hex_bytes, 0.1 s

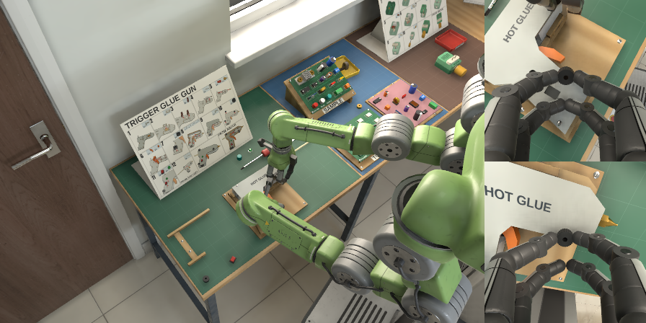R 126 1198 801, 5 100 -4, 58 0 81, 15, tips 18 -15 146, 18 16 146, -18 8 144, -18 -8 144. L 76 1195 678, 20 85 49, 92 1 -39, 14, tips 18 15 146, 18 -14 146, -18 -6 142, -18 6 142. Base. Camera 2009, 0 81 58, 100 0 0

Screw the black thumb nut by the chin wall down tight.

7FE7F57FD80D8018D8FFF80080080080080080080081280D8007EB80D800800800800800800FFF800800800800800800800800800800800800800800800
